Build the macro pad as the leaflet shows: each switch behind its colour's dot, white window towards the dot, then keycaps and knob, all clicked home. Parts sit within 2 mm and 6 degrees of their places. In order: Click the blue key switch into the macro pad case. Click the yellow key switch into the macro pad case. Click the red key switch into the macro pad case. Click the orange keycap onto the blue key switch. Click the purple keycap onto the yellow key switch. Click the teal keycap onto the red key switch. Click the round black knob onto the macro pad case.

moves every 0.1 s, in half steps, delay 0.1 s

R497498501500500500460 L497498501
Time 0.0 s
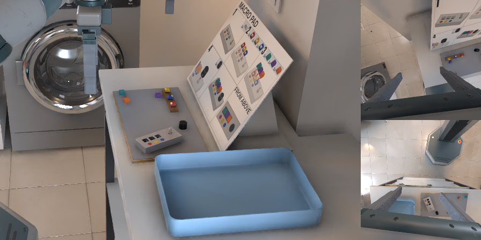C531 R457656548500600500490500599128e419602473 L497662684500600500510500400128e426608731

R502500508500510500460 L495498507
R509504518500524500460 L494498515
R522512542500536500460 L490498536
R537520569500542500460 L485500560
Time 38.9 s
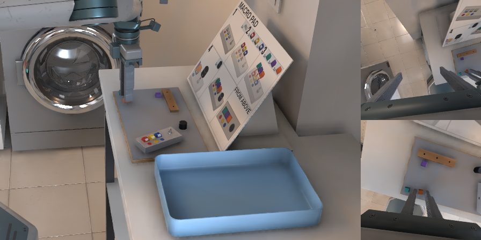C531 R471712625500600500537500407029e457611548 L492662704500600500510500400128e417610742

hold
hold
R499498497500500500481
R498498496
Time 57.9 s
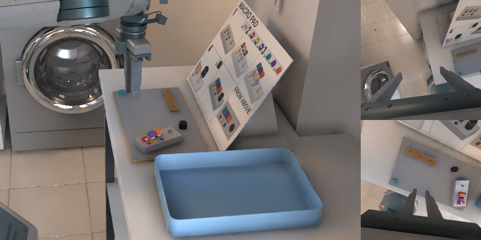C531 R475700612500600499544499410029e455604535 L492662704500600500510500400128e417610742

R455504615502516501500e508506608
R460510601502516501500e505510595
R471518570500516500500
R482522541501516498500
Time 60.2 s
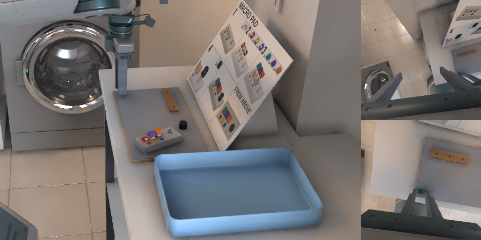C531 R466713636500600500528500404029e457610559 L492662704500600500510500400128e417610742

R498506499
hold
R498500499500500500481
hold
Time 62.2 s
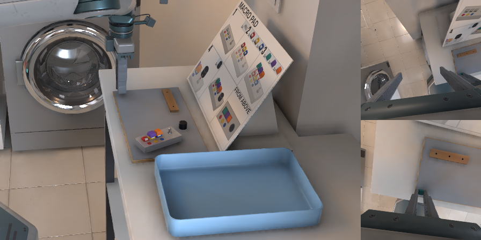C531 R466710636500600500528500404017e457610558 L492662704500600500510500400128e417610742

R524448405500490500500
R532472379500486500500e490484391
R536488367500484500500
R536494362500482500500
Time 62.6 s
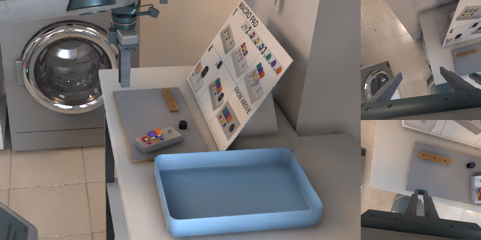C531 R470701624500600501532501405017e456604545 L492662704500600500510500400128e417610742

R537498361497482501500
R537498361497482501500
R537498361498484499500e470510392
R536498362500484500500e466512394
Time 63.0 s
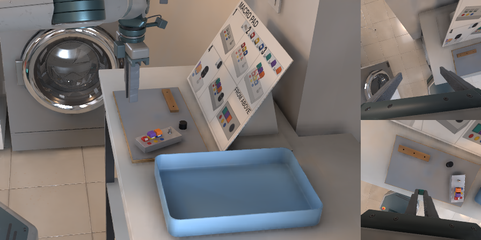C531 R477700602500600500541500409017e452604525 L492662704500600500510500400128e417610742

R536500362500484500500e463512399
R533504370500484500500e465516413
R532510383500484500500
R522518415498482499500
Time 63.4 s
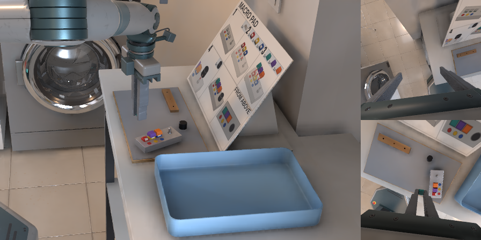C531 R483701580500600501549501413017e446606507 L492662704500600500510500400128e417610742

R512524447498484499500
R505520475498488499500
hold
hold
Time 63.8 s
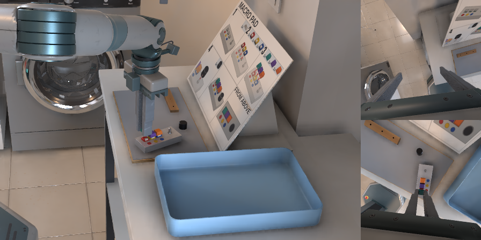C531 R486704569500600500557500418017e444609500 L492662704500600500510500400128e417610742

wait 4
R499498502
hold
hold
R497498501
hold
hold
R497502501
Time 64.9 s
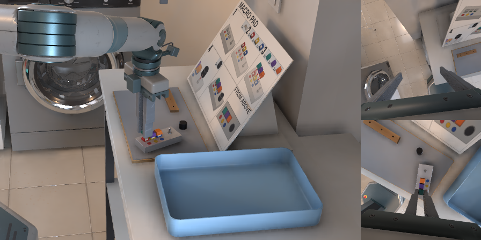C531 R487705569500600500558500418017e444609500 L492662704500600500510500400128e417609742

R497506501
R497510501
R497510501
R497508501
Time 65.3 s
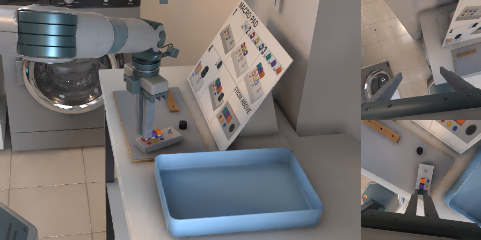C531 R486706569500600500558500418017e444609500 L492662704500600500510500400128e417609742

R497508501
R497510501
R498514499
R497516501
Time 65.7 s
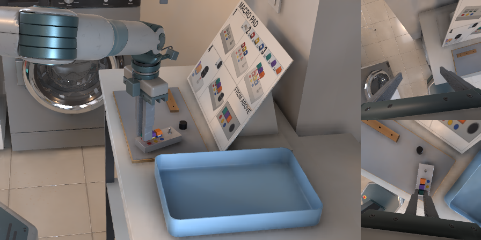C531 R486707569500600500558500418017e444610500 L492662704500600500510500400128e417609742

R497520501
hold
hold
R497508501
R497498501
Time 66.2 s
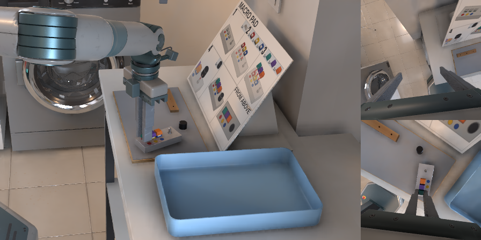C531 R486708569501600500558499418017e444611501 L491662704500600500510500400128e417610742

R497494501
hold
hold
hold
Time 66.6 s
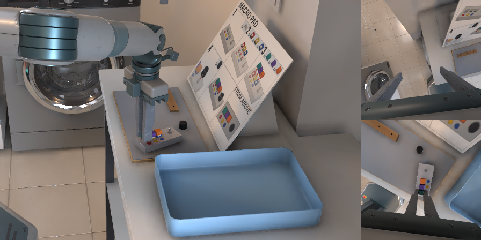C531 R486708569500600500558500418017e444611500 L492662704500600500510500400128e417610742

hold
R498494499
hold
hold
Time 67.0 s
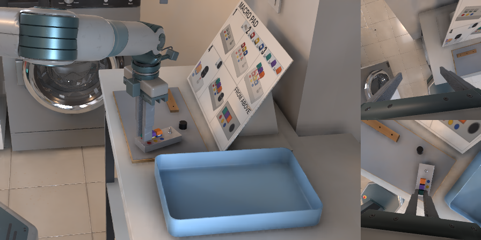C531 R486707569500600500558500419017e444611500 L492662704500600500510500400128e417609742

hold
R497498501
R497500501500500500510
R497500501500500500509
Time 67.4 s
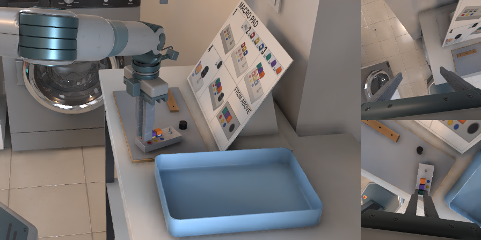C531 R487707569500600500558500418017e444611500 L492662704500600500510500400128e417609742

hold
hold
hold
hold
R498488499500500500506
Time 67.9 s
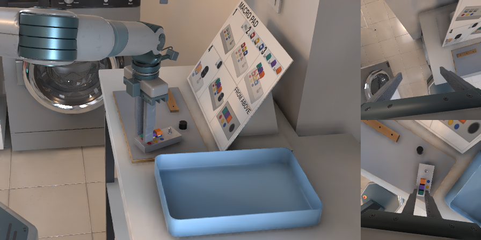C531 R486707569500600500558500418026e444611500 L492662704500600500510500400128e417609742

R500476500
R513462513
R528458529
R553466553e533490569
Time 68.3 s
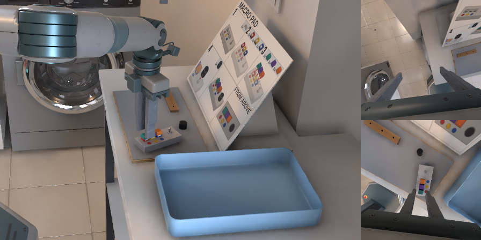C531 R488704570500600500558500418032e444610501 L492662704500600500510500400128e417609742

R571478573e543498593
R585488585
R587496589
R581504583
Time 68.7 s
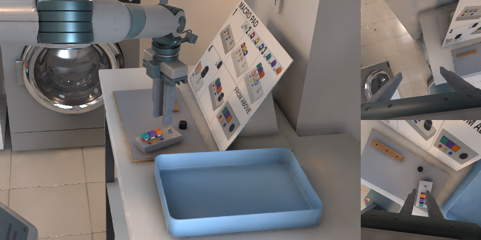C531 R499700582499600500558500419032e450608513 L492662704500600500510500400128e417610742

R569512572
R548518550501498498500
R528522529
R512518511
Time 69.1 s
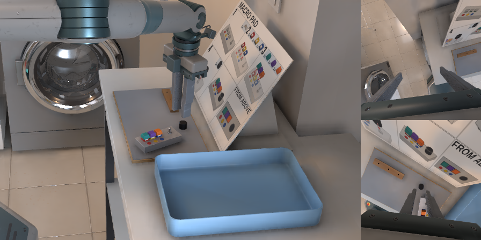C531 R510702593499600500558501419032e455613530 L492662704500600500510500400128e417609742

hold
R501502498
hold
hold
R498510499
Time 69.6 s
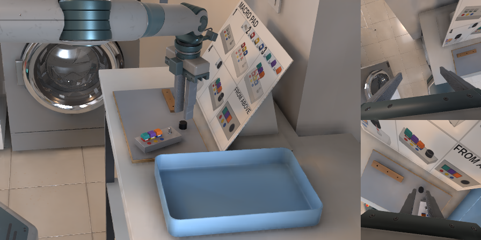C531 R511704594500600500559500419032e456615532 L492662704500600500510500400128e417609742

R498524499
R498536499
R498540499
R498534499
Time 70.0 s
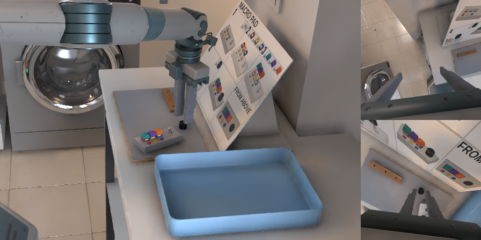C531 R511708594500600500559500419032e456617532 L492662704500600500510500400128e417610742

R498524499
R497514498
hold
hold
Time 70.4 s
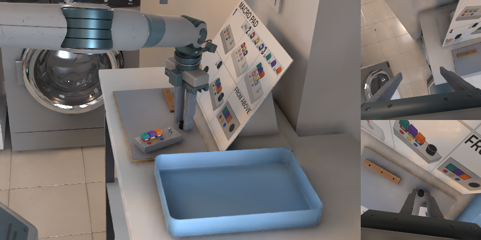C531 R511713594500600500559500419032e457620533 L492662704500600500510500400128e417609742

R498498499500500500481
R498498499
hold
hold
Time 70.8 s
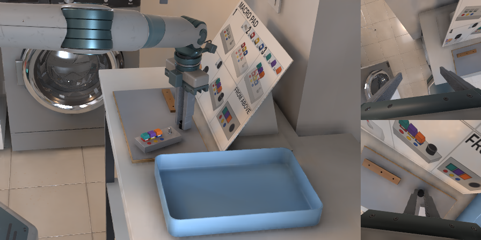C531 R511713594500600500559500419021e457620533 L492662704500600500510500400128e417609742

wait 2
R498488499498500499490
R497478498
R495456497
R492440490
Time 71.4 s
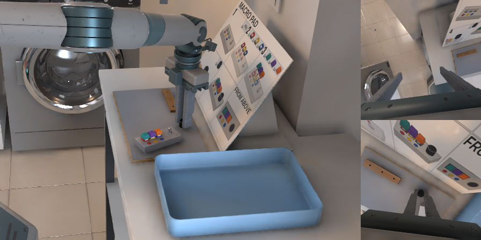C531 R511711594500600500559500419021e457619533 L492662704500600500510500400128e417609742

R479436466
R463444441502500501500e478458436
R453466427
R453486427
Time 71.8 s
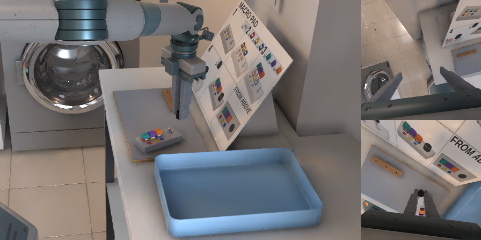C531 R508702588501600500559499419021e455613527 L492662704500600500510500400128e417610742

R464504443
R476512464
R488512482
hold
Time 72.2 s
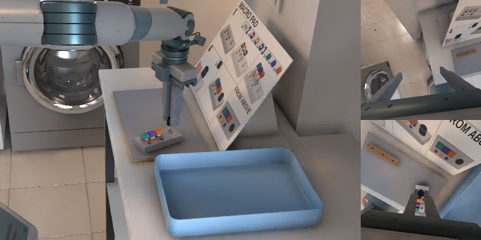C531 R503702580500600500559500419021e451610516 L492662704500600500510500400128e417610742

hold
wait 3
R499500497
R498504496
R498506496
